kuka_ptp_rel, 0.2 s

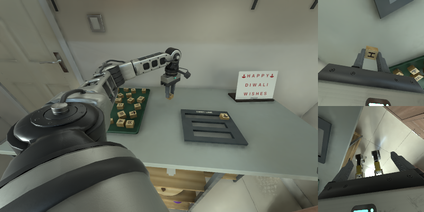R joints 103 36 -80 108 -74 103 -105, 387 -116 184, 0 0 -100, 0 -100 0, 110. L joints 78 66 -69 79 -97 99 -71, 471 449 75, 0 0 -100, -99 -14 0, 33. Torso joints 348. Base. Head 52 37. Camera 93 68 395, 49 63 -61, 79 -62 0

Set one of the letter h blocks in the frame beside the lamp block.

L: PTP_REL {A1 0.60, A2 -6.88, A3 -0.02, A4 0.27, A5 -1.18, A6 1.09, A7 14.92}
L: GRIP(19.9)
